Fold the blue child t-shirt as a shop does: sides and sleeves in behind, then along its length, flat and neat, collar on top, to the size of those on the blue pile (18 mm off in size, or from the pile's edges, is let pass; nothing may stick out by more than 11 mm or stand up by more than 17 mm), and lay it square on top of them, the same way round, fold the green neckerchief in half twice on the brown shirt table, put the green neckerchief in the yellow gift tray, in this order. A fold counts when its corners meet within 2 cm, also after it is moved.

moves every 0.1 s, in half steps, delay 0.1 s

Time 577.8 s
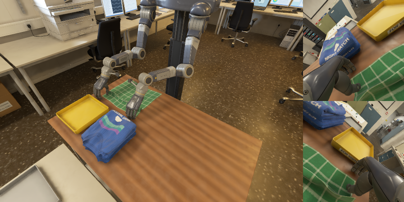C542 R415675451499600499440499420040t515518625i521573626m504573626r487573622l472575609e473633537 L471675409499600499560501580040t515482625i521427626m504427625r487427622l473424609e556632468

R502504502505500497500t501507499i500496499m500498499r500494500l500494500 L502504502502500498500t500495499i500504500m500502500r500507500l500508500
Rt500505500i500497500m500497500r500498500l500497500 L501504504502500498500t501490498i500506499m500504499r500508500
R503504505t500506499i500497500m500498500r500496500l500496500 L503502505502500498500t501485497i500509498m500505499
R505504507t500509498i500494499m500497499r500496500l500497500 L505502507t501488497i500509498m500504499r500503500l500503500
R507504509t501514496i500490498m500495499r500495500l500496500 Lt501490498i500507499m500504500r500503500l500503500
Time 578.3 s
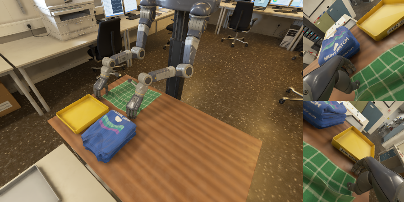C542 R415675451501600501440501420031t515525624i521572626m504570625r487568622l472570609e472633537 L471675409501600502559498580021t516469623i521434624m504432625r487434622l473432609e556631468

Rt501510497i500492498m500496499 L503500505t500496500m500503500r500503500l500503500
R503502505t501508498i500493499m500497500r500498500l500497500 L503500507t500495499i500504500m500504500r500498500l500498500
R503500505t500502500i500497500m500498500r500501500l501500500 L503500507t500498500m500504500r500504500l500504500
R505500507t500504500i500497500m500497500r500501500 L503500505t500496499i500504500m500504500l500505500
Rt500501500m500497500r500497500l500497500 L505500505t500500501i500501500r500506500l500506500
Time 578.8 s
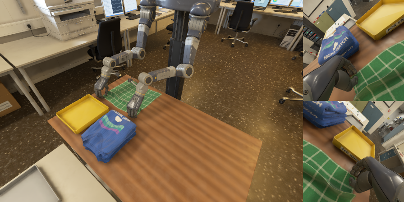C542 R416675453501600501440502420010t516538621i521561624m504565624r487565622l472567609e473634538 L472675410501600501560498580007t516461621i521441624m504437624r487437622l472436609e556632468

R503500505t500504499i500497499m500497499r500495500l500495500 L505500505t500497500i500503500m500503500r500504500l500504500
R503500505t500502500i500498500m500498500r500495500l500495500 L503500505t499500500i500501500r500503500
R503500505t500504500i500497500m500498500 L503500505t500494498i500504499m500503499r500503500l500502500
R503498505t500500501i500499500r500498500 L503500505t500499500i500502500m500502500l500502500
R503500507502500500500t500503499i500497499m500497500r500498500l500498500 L503498505t500496499i500504499m500502500
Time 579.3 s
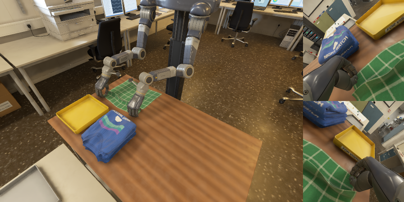C542 R416675453501600501440502420002t516542621i521558624m504561624r487560622l473562609e474634539 L473675411501600502559498580000t516457621i521445623m504442624r487444622l472441609e557633469

R503500505t500501500i500498500r500497500l500497500 L503498505t500499500i500502500r500501500l500502500
R503498505t500504499i500497500m500498500 L503500505t500495499i499504499m500503500r500502500l500502500
R503498505t500504499i500497500m500498500 L503498505t501494498i499504499
Rt500505498i499496499m500497500r500498500l500498500 Lt499507503i500497501m500499501r500497500l500496500
R502500502t500505498i499496499 Lt500504502i500499501m500499501r500501500l500501500
